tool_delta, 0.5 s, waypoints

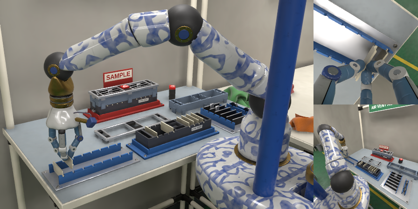R -243 494 867, -1 100 0, -80 0 -60, 2, tips 0 -10 147, 7 5 147, -7 6 146. Base. Camera 563, 1 37 93, 100 -2 0

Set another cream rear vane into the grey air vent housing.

R499326452500500500498t500505498i497497498m502498498 B500500500
